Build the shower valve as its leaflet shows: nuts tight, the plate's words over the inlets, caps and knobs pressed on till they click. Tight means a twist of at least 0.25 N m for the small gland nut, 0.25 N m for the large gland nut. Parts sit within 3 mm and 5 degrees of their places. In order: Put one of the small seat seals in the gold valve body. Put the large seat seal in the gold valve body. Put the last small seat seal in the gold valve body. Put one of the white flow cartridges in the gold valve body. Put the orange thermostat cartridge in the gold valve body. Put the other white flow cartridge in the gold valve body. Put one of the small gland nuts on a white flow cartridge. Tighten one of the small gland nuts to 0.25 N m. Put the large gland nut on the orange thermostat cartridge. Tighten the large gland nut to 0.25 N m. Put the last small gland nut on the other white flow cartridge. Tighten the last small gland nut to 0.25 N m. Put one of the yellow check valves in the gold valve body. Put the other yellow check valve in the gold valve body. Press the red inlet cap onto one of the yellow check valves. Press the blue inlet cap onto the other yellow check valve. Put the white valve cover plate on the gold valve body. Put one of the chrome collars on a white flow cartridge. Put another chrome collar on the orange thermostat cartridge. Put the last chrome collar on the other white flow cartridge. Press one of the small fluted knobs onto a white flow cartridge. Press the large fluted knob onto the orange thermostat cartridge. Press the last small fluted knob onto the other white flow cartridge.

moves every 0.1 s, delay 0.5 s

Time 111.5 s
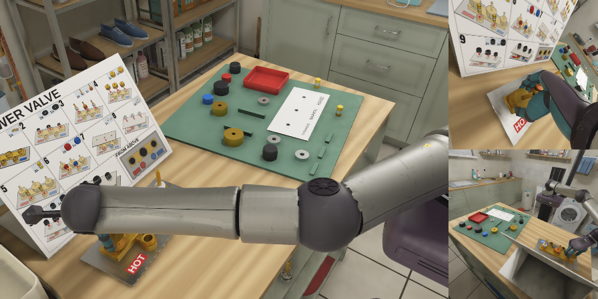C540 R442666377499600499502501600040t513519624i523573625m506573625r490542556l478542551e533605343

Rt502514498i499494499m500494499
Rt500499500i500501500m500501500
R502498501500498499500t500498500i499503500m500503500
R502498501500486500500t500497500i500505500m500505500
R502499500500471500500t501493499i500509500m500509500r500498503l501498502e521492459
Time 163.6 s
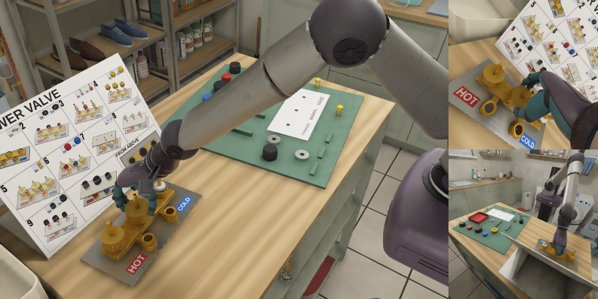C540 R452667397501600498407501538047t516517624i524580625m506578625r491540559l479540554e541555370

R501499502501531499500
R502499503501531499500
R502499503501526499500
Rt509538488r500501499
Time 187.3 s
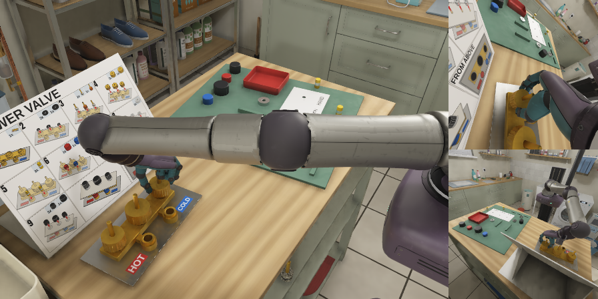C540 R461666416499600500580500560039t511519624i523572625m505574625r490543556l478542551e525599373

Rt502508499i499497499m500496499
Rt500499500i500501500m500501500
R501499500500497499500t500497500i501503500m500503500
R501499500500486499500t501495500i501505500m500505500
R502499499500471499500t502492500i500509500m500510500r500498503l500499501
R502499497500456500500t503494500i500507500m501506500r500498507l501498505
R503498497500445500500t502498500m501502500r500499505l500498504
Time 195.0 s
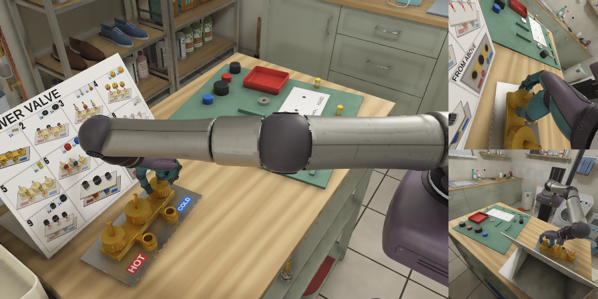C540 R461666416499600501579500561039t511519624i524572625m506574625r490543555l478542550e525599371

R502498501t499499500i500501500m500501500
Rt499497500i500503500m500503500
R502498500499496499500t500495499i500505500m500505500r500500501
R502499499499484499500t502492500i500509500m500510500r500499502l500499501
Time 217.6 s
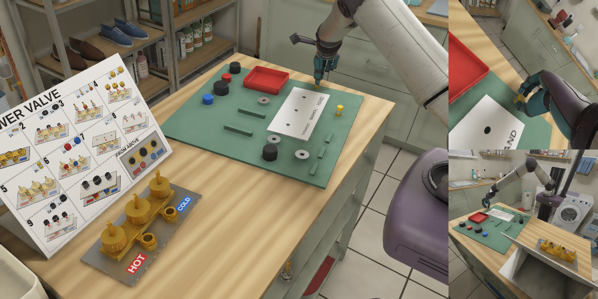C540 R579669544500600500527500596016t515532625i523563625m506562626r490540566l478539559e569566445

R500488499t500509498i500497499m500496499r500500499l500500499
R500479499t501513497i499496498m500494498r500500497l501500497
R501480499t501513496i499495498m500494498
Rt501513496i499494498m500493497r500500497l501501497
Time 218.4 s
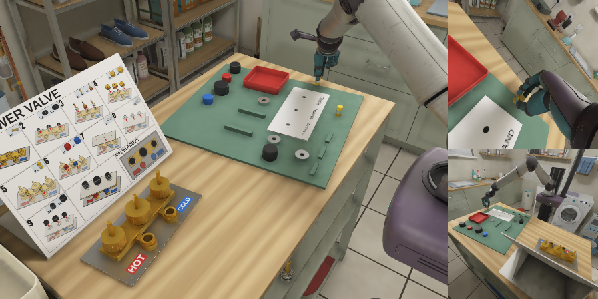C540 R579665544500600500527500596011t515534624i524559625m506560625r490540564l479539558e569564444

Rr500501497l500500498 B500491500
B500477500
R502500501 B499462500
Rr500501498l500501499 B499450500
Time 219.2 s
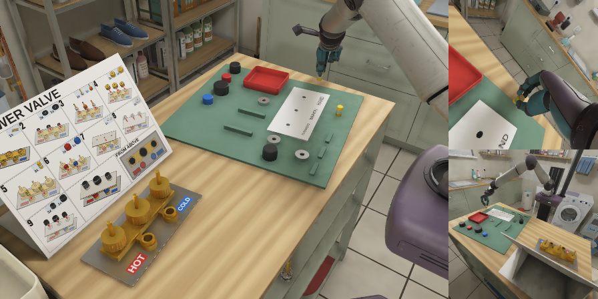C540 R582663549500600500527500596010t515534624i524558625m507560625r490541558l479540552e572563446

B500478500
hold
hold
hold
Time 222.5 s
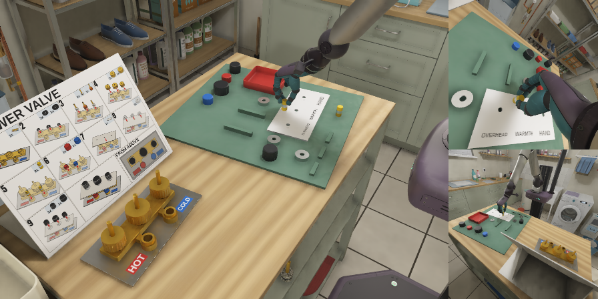C540 R542660493500600500422500563010t516534624i524558626m507559625r490543556l478542551e603534448

R459499444500477501500t500512496
R460499444500477501500t501513496
R460499444500477500500t500512496
R460499445499477500500t501513496
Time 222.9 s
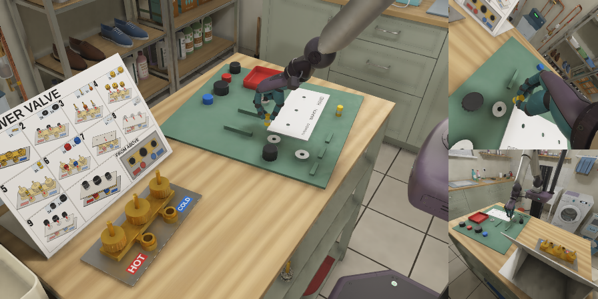C540 R529659475501600501409500542010t516534624i524558626m506559625r490543556l478542551e600534446

R460499445499477500500t501512496
R460499444499477501500t501513496
R460498444500477501500
R460498444500477501500t500512496
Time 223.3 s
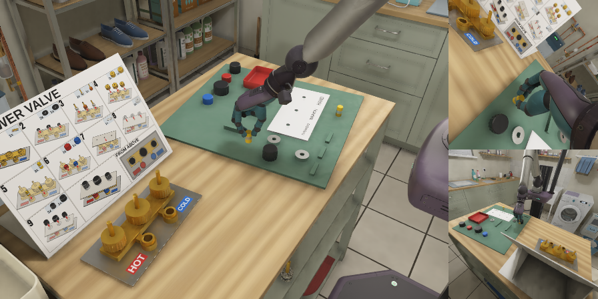C540 R515659456500600501401500515010t516534624i524558626m506559625r490543556l478542551e595537446

R460498445500477501500
R460499445499477500500
R460499445499477500500t501514496
R460499445499477500500t501512497
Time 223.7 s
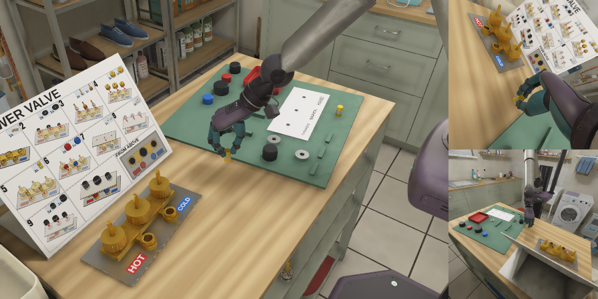C540 R500659436501600500401501487010t516534624i524558626m506559625r490543556l478542551e587543448

R460498444500477501500t501514496m500492496
R460498445500477501500t501515495i498493497
R460498445500477501500t501517494i498492497m500491495
R462499447499478501500m499491496
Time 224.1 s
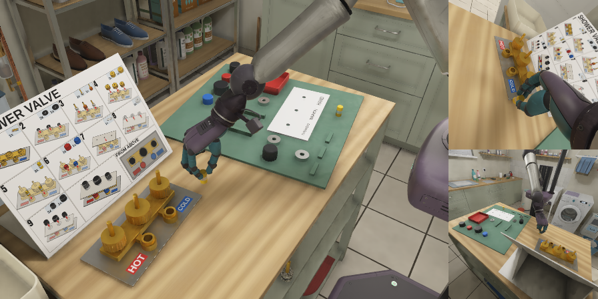C540 R486659417500600501408501460010t516534624i524558626m506559625r490543556l478542551e577553449

R470502456499482501500
R479505469499487501500
R489504484
R496501493500497500500
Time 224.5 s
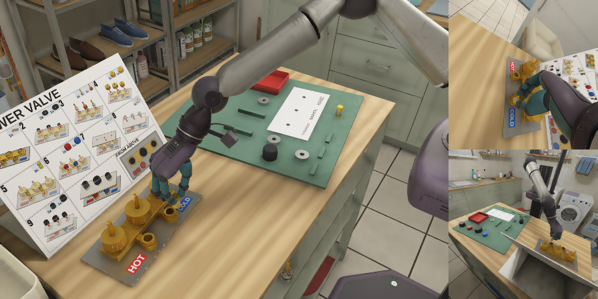C540 R471659397501600501423501436010t516534625i524558625m506559625r490543556l478542551e564568446

Rt501514495i499494498m500492496
R502499500500500500500t501512496i499495498m500493497
hold
hold
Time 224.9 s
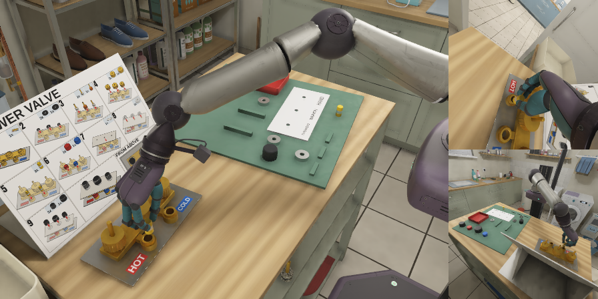C540 R459660380500600500441500419010t516534624i524558625m506559625r490543556l478542551e553585433

R503501503t500512496
R505503505
R505506505
R504508503
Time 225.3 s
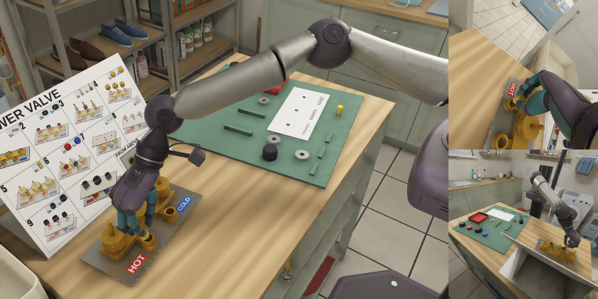C540 R458661379500600500442500419010t516534624i524558625m506559625r490543556l478542551e552585432

R502513501
R501516501
R501516500
R501512500
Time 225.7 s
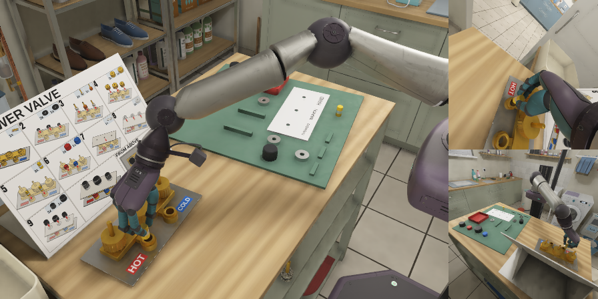C540 R459661380500600500442500419010t516534624i524558625m506559625r490543556l478542551e552585433

R502507500
hold
hold
hold
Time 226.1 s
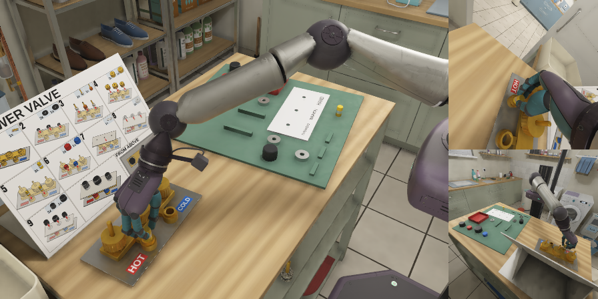C540 R459666381500600500442500419010t515534624i524558625m506559625r490543556l478542551e552588434

hold
hold
R502499501
hold
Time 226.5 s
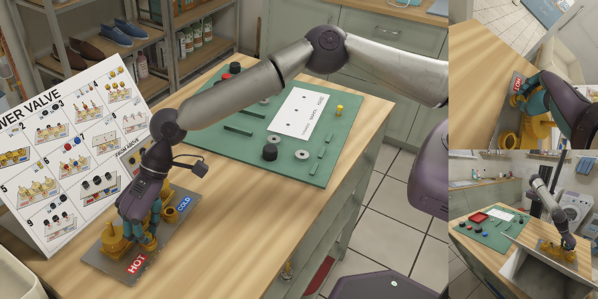C540 R459669381500600500442500419010t515534624i523558625m506559625r490543556l478542551e552589434

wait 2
Rt500506498i500497499m500496498
R502498501t500499500i500499500m500499500
Rt500498500i500502500m500502500
R503496502t500496500i500505500m500504500
R508486507t500492500i500510500m500509500r500499502l500499501
R515476513t500493500i500510500m500510500r500499504l501497503
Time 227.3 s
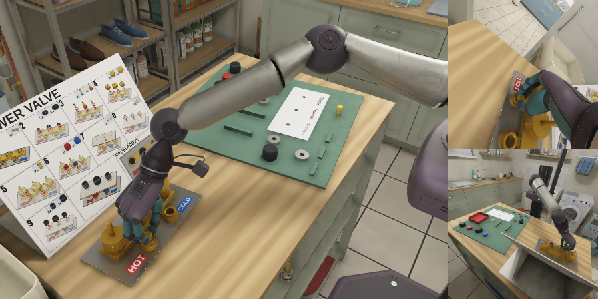C540 R460669381500600500442500419010t515534624i524558625m506559625r490543556l478542551e552589434

R529477526500501501500i500506500m500508500l500499504
R541486536500502500500t500499500m501502500r500499506l501499503
R549495544500502500500i500499500m501499500r500499505l500501504e535472549
R552498546500502500500m500498500r500499505l501499504
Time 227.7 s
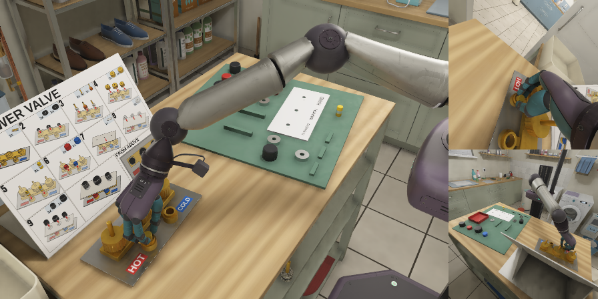C540 R460669381500600500442500419015t515531624i524560625m506561625r490543556l478542551e552589434

R552498547500502500500r500500502l501499504
R552498547r500500502
R552498547500502499500
R552499547
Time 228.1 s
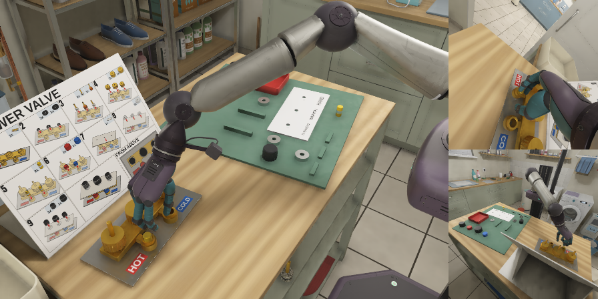C540 R470662391500600500441500420031t515525624i524569625m506571625r490541562l478540555e561576448

R552499546500502499500
R551499546
R551499547499502500500
R551499547499502500500
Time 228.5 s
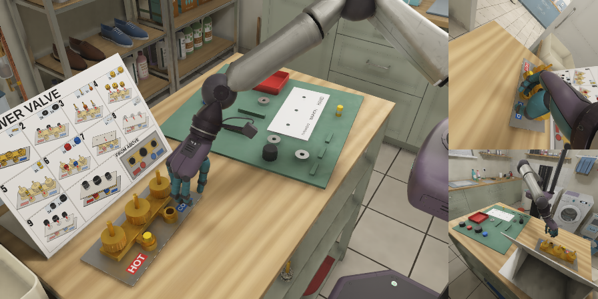C540 R487662407499600500439500421029t515525624i524568625m506569625r490541566l479539559e576569463

R552499547
R552498546500502499500
R551498546
R551499546500502499500
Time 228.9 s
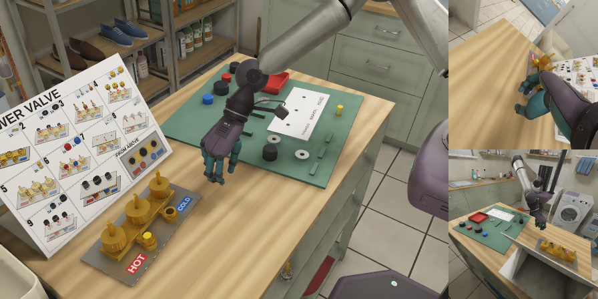C540 R503662421499600501437500422029t515525624i524568625m506569625r490541566l479539559e589565472

R551499547500502500500e558504512
R551500547500502500500e558505509
R551499546500502500500e557505505
R551499546500502499500e554506502
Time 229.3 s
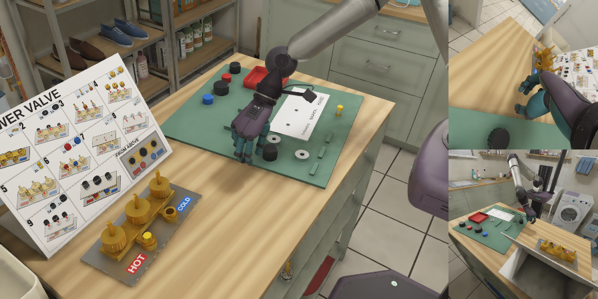C540 R522661440499600500435499424029t515525624i524568625m506569625r490541566l479539559e613563483

R551499546500502499500e552505498
R551499546500502499500e549505496
R551499546
R551499546500502500500
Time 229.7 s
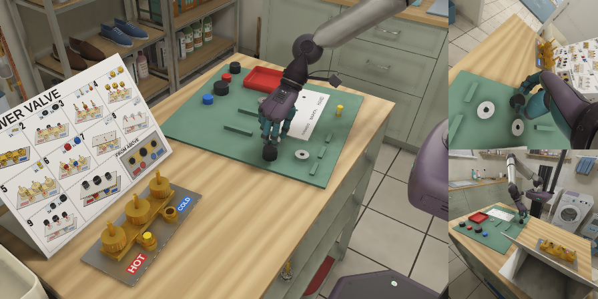C540 R540661457499600500433499425029t515525624i524568625m506569625r490541566l479539559e634564486

R550499546
R550499546500502499500
R550499545500502499500
R549499543
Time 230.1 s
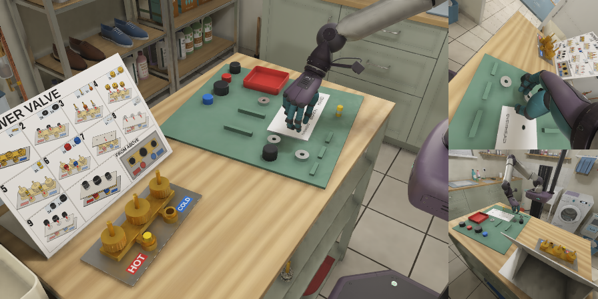C540 R557661473499600500431499427029t515525624i524568625m506569625r490541566l479539559e652566485

R540502535500502500500
R529504526
R516505514
R507502506501500499500
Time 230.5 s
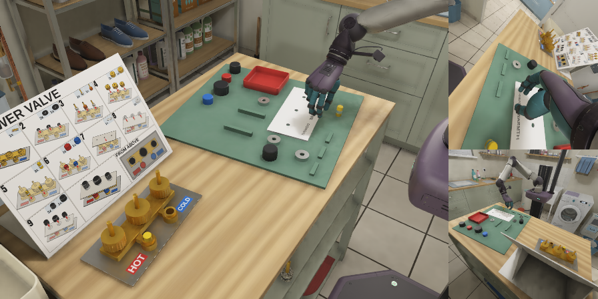C540 R575661490499600500430499429029t515525624i524568625m506569625r490541566l479539559e665568482

hold
hold
hold
hold
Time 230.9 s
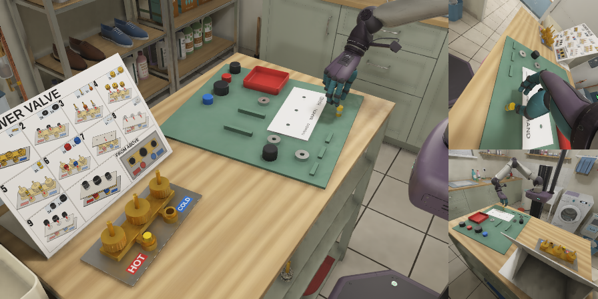C540 R587661501499600499429499430029t515525624i524568625m506569625r490541566l479539559e671571481

hold
R499500498
R499500497
hold
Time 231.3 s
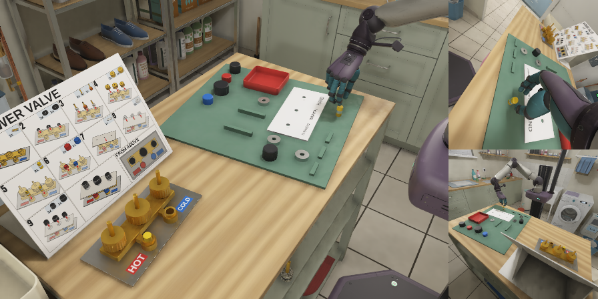C540 R589662503500600500429500430029t515525624i524568625m506569625r490541566l479539559e671571481

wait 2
R502506500
R503513501
R503517501
R501515500e502512504
